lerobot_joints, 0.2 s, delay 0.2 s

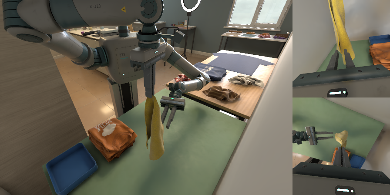R joints 128 28 -108 93 123 -90 34, 585 -135 433, 0 -1 -100, 43 -90 0, 3. L joints 47 37 -67 128 20 -39 34, 574 -50 212, 55 -79 -26, -83 -54 -11, 23. Torso joints 686. Base. Camera 936 -346 699, -72 40 -57, 51 86 -4
{"right_j1.pos": 127.9, "right_j2.pos": 27.6, "right_j3.pos": -107.9, "right_j4.pos": 92.7, "right_j5.pos": 122.9, "right_j6.pos": -90.4, "right_j7.pos": 34.0, "right_grip.pos": 2, "left_j1.pos": 47.4, "left_j2.pos": 37.0, "left_j3.pos": -66.9, "left_j4.pos": 128.3, "left_j5.pos": 19.6, "left_j6.pos": -39.3, "left_j7.pos": 33.6, "left_grip.pos": 18, "t1.pos": 686.0, "forward.pos": 0.0, "left.pos": 0.0, "turn_left.pos": 0.0}

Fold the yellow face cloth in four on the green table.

{"right_j1.pos": 127.9, "right_j2.pos": 27.6, "right_j3.pos": -108.0, "right_j4.pos": 92.8, "right_j5.pos": 122.9, "right_j6.pos": -90.4, "right_j7.pos": 34.1, "right_grip.pos": 0, "left_j1.pos": 47.4, "left_j2.pos": 37.0, "left_j3.pos": -66.9, "left_j4.pos": 128.3, "left_j5.pos": 19.6, "left_j6.pos": -39.3, "left_j7.pos": 33.6, "left_grip.pos": 18, "t1.pos": 686.0, "forward.pos": 0.0, "left.pos": -0.1, "turn_left.pos": 0.0}
